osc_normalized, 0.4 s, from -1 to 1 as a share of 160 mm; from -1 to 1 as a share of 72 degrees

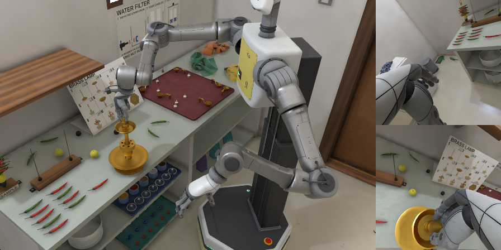R 661 12 276, -12 32 -94, 34 -88 -34, 23, tips 15 29 134, 26 68 135, 6 69 135, -11 47 60. L 421 501 223, 0 0 -100, -99 -17 0, 104, tips 9 10 133, 25 -112 135, 7 -113 135, -11 -113 131. Base. Camera 601 1301 1189, -14 -79 -60, -99 16 2

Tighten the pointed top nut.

[0.005, 0.005, 0.002, -0.002, 0.002, 0.270, 0.48, -0.001, -0.061, 0.012, 0.003, 0.026, 0.007, 0.000, 0.029, 0.009, 0.000, 0.000, 0.000, 0.000, 0.000, 0.000, 0.000, 0.000, 0.000, -1.00, 0.000, 0.000, 0.000, 0.000, 0.000, 0.000, 0.000, 0.000, 0.000, 0.000, 0.000, 0.000, 0.000, 0.000, 0.000]
